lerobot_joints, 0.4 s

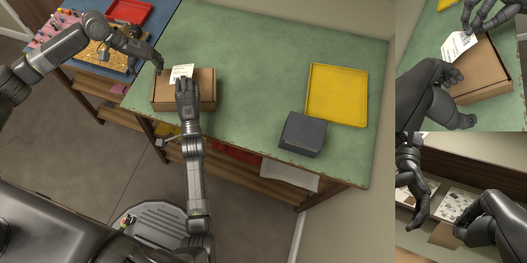R joints 12 8 -26 90 5 22 10, 545 -14 927, 85 50 -18, 18 5 98, 0, tips 15 40 124, 21 50 125, 4 53 124, -12 47 121, -27 49 109. L joints 68 32 -61 77 84 -70 -23, 558 120 904, -10 0 -99, -50 87 5, 66, tips 15 -7 125, 21 -87 126, 4 -87 125, -12 -88 122, -28 -90 109. Torso joints 289. Base. Camera 113 -306 1621, 37 22 -90, 37 -93 -7
{"right_j1.pos": 12.0, "right_j2.pos": 7.9, "right_j3.pos": -26.2, "right_j4.pos": 90.1, "right_j5.pos": 5.3, "right_j6.pos": 21.8, "right_j7.pos": 9.7, "right_grip.pos": 0, "right_thumb_x.pos": 14.6, "right_thumb_y.pos": 39.7, "right_thumb_z.pos": 124.3, "right_index_x.pos": 21.1, "right_index_y.pos": 49.7, "right_index_z.pos": 125.3, "right_middle_x.pos": 4.0, "right_middle_y.pos": 52.6, "right_middle_z.pos": 124.5, "right_ring_x.pos": -12.1, "right_ring_y.pos": 47.2, "right_ring_z.pos": 121.2, "right_little_x.pos": -27.2, "right_little_y.pos": 49.1, "right_little_z.pos": 108.9, "left_j1.pos": 68.1, "left_j2.pos": 32.4, "left_j3.pos": -60.6, "left_j4.pos": 76.9, "left_j5.pos": 83.8, "left_j6.pos": -69.9, "left_j7.pos": -22.9, "left_grip.pos": 68, "left_thumb_x.pos": 15.0, "left_thumb_y.pos": -6.8, "left_thumb_z.pos": 124.6, "left_index_x.pos": 21.0, "left_index_y.pos": -87.2, "left_index_z.pos": 125.8, "left_middle_x.pos": 4.0, "left_middle_y.pos": -87.4, "left_middle_z.pos": 125.4, "left_ring_x.pos": -12.4, "left_ring_y.pos": -87.8, "left_ring_z.pos": 122.0, "left_little_x.pos": -28.1, "left_little_y.pos": -90.0, "left_little_z.pos": 108.5, "t1.pos": 289.4, "forward.pos": 0.0, "left.pos": 0.0, "turn_left.pos": 0.0}

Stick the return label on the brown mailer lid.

{"right_j1.pos": 10.5, "right_j2.pos": 4.6, "right_j3.pos": -24.9, "right_j4.pos": 84.9, "right_j5.pos": 7.3, "right_j6.pos": 26.0, "right_j7.pos": 10.5, "right_grip.pos": 0, "right_thumb_x.pos": 16.5, "right_thumb_y.pos": 49.9, "right_thumb_z.pos": 120.2, "right_index_x.pos": 20.9, "right_index_y.pos": 48.3, "right_index_z.pos": 124.2, "right_middle_x.pos": 4.0, "right_middle_y.pos": 48.5, "right_middle_z.pos": 122.5, "right_ring_x.pos": -12.1, "right_ring_y.pos": 46.7, "right_ring_z.pos": 121.5, "right_little_x.pos": -27.2, "right_little_y.pos": 49.0, "right_little_z.pos": 108.9, "left_j1.pos": 69.9, "left_j2.pos": 23.1, "left_j3.pos": -61.9, "left_j4.pos": 67.4, "left_j5.pos": 81.2, "left_j6.pos": -68.3, "left_j7.pos": -23.3, "left_grip.pos": 68, "left_thumb_x.pos": 15.1, "left_thumb_y.pos": -6.1, "left_thumb_z.pos": 124.6, "left_index_x.pos": 21.0, "left_index_y.pos": -87.0, "left_index_z.pos": 125.8, "left_middle_x.pos": 4.0, "left_middle_y.pos": -87.4, "left_middle_z.pos": 125.1, "left_ring_x.pos": -12.4, "left_ring_y.pos": -88.2, "left_ring_z.pos": 122.0, "left_little_x.pos": -28.0, "left_little_y.pos": -89.8, "left_little_z.pos": 108.6, "t1.pos": 289.4, "forward.pos": -0.2, "left.pos": 0.1, "turn_left.pos": 0.0}
